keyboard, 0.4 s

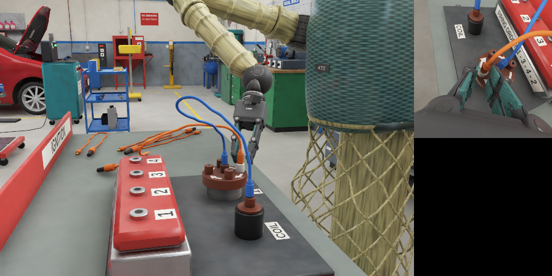R 92 274 888, -22 74 -63, -95 -1 32, 25. Base. Camera 384, 0 25 97, 100 0 0

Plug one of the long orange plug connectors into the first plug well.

> d4 r30 w15 q2 j2
